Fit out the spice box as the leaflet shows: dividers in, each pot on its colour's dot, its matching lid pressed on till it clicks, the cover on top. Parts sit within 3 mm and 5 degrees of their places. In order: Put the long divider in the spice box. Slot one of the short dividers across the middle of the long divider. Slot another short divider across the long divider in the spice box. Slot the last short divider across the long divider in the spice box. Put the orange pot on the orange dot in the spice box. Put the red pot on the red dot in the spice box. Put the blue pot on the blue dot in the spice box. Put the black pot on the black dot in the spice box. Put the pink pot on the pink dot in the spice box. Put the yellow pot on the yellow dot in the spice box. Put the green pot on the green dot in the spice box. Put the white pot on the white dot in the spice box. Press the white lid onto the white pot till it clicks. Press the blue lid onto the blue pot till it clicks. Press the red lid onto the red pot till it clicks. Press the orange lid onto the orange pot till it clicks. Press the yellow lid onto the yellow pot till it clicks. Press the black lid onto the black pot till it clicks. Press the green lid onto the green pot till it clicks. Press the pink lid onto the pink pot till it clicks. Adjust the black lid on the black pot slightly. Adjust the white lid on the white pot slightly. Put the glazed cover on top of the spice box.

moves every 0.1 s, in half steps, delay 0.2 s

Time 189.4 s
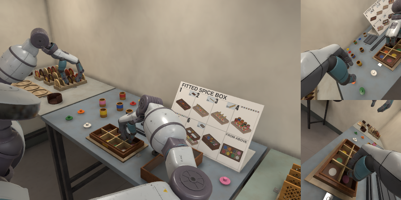C525 R472666496497600502425496566003t521545653i534568655m508568655e522627372 L399609550499600500413499451036t521470653i530414655m506414654e297630511

Rt500491500i500511500m500511500
Rt500492501i500509500m501509500
Rt500496501i500505500m501505500
hold
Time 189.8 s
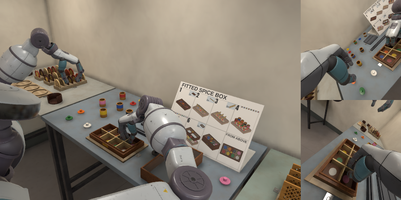C525 R472666496497600502425496566016t521539652i534576654m508576654e522627372 L399609550499600500413499451036t521470653i530414655m506414654e297630511

hold
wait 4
R500482500t500497500i500504500m501504500
R502462499t500493500i500507500m501507500
R505436494t500490500i500510500m500510500
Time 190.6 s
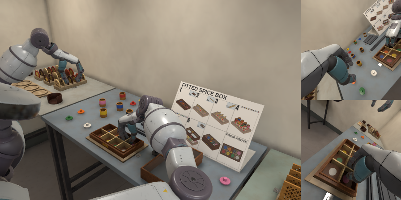C525 R472666496497600502425496566021t521537653i534579654m509579654e522626372 L399609550499600500413499451036t521470653i530414655m506414654e297630511

R512424483500504500500t501489500i500511500m500511500e512456486
R530424460500512500500t501491500i500509500m500509500e525452456
R549438436498522501500e535460424
R563458418498530501500t500497500e539472398
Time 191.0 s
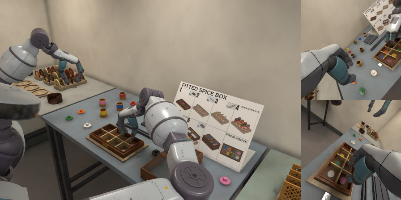C525 R474653494497600503426496567044t521526653i534590654m509590654e525618369 L399609550499600500413499451036t521470653i530414655m506414654e297630511

R568472411498534501500e536478388
R569486408497536500500e531482382
R569494408497536500500e526486381
R570500410497536500500e518488381
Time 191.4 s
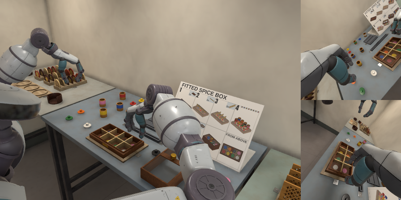C525 R486645477497600502442497582052t522522653i534594654m509594654e532613346 L399609550499600500413499451036t521470653i530414655m506414654e297630511

R572500409497536500500e512490383
R569500408499536498500e505488384
R569500408499536498500e500490387
R569498408497536500500e495490386
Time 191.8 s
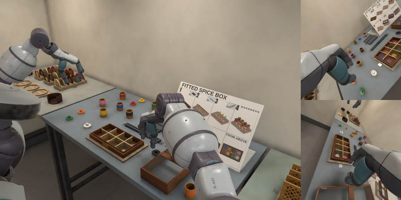C525 R500644459498600502465498594052t521522653i534594654m509594654e535611322 L399609550499600500413499451036t521470653i530414655m506414654e297630511

R569502408498538501500e490492393
R570502410497538500500e485492394
R569504408497536500500e481494402
R570508410497534500500e478496404
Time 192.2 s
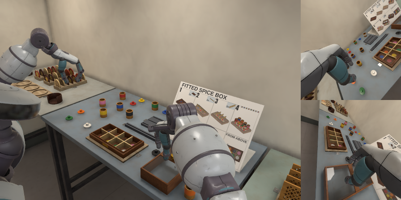C525 R514645440499600502491498600052t521522653i534594654m509594654e533610300 L399609550499600500413499451036t521470653i530414655m506414654e297630511

R568516411497534500500e475504406
R560530420499528498500e474508422
R548540434499518498500e476512431
R532546459
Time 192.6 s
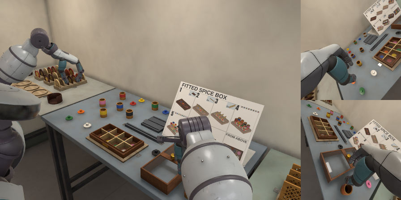C525 R528647422499600501516499599052t521522653i534594654m509594654e528610281 L399609550499600500413499451036t521470653i530414655m506414654e297630511

R517538482499504498500
R505524496
hold
hold
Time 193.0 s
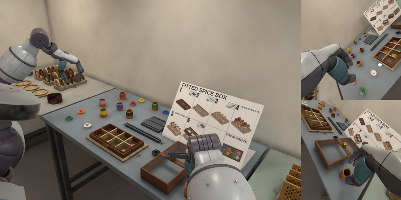C525 R534655415500600501522499598052t521522653i534594654m509594654e526613275 L399609550499600500413499451036t521470653i530414655m506414654e297630511

hold
hold
R498514501t500503500i500499500m500499500
R497526502t500506500i500496500m500495500
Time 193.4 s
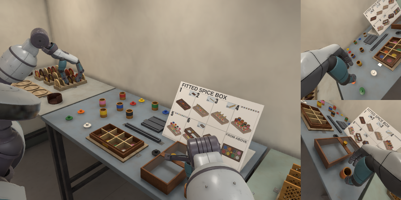C525 R534655415500600501522499598052t521522653i534594654m509594654e526613275 L399609550499600500413499451036t521470653i530414655m506414654e297630511

R497532500
R500526500t500505500i500496500m500495500
R500516500t500504500i500496500m500495500
R500506500t500504500i500496500m500495500
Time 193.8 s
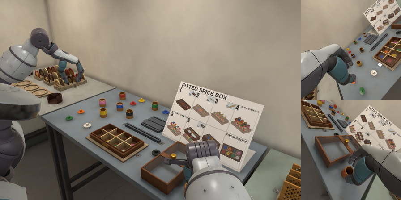C525 R534661415500600501522499598041t522528653i534590654m509589654e526615275 L399609550499600500413499451036t521470653i530414655m506414654e297630511

Rt500504500i500496500m500495500
Rt500499500i500499500m499500500
Rt500503499m500499499
Rt500508498i500498500m500498499
Rt500511498i499497500m500496499
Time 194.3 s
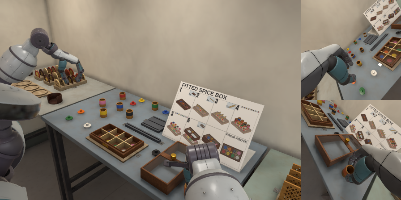C525 R534661415500600501522499598037t522529654i534587654m509586655e526616275 L399609550499600500413499451036t521470653i530414655m506414654e297630511

Rt500509498i499496499
R500498500i499495499m500495499
R500484500
R498462504t501509498
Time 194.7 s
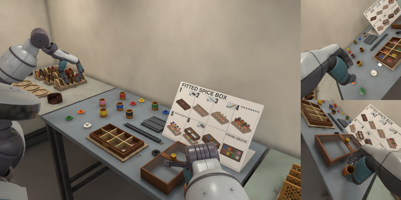C525 R534661415500600501522499598034t522532653i533587655m509586654e526616275 L399609550499600500413499451036t521470653i530414655m506414654e297630511

R490436513500498500500e508470517
R479420526e513464530
R462420549498496501500e521464554
R446432568498494501500e525466574
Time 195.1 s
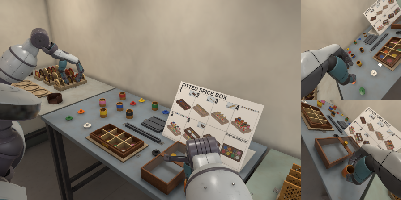C525 R533653416500600501521499598034t522532653i533587655m509585654e527611278 L399609550499600500413499451036t521470653i530414655m506414654e297630511

R434452585500492500500e526468588
R429468588500492500500
R426486591501492502500
R427494592501492502500e517490602
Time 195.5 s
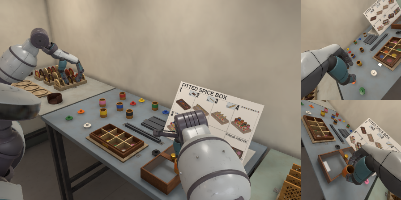C525 R521640430500600500517500599034t522532653i533587655m509585654e532605295 L399609550499600500413499451036t521470653i530414655m506414654e297629511

R425500594500492500500e514490605
R425498594502492499500e508488607
R424502595502492499500e503492608
R425498594503492500500e498492607
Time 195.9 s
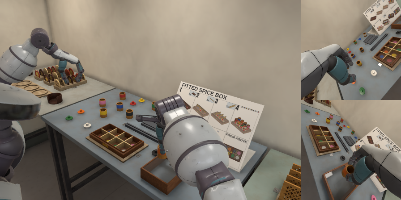C525 R506639449499600499511501599034t522532653i533587655m509585654e535603316 L399609550499600500413499451036t521470653i530414655m506414654e297630511

R424500592503492500500e491494612
R427500592503492500500e488492604
R424500592502492499500
R427500592500494500500
